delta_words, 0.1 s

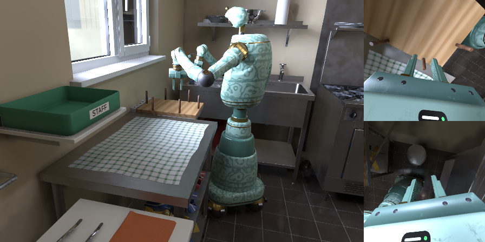R 118 372 2182, -25 97 -5, -17 1 99, 36. L -18 368 1647, 0 99 10, 100 0 4, 37. Base. Camera 1413, 1 34 94, 100 -3 0

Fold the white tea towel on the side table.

R left 1 away 1 ccw 1 L right 2 up 1 near 2 cw 2 B500500500
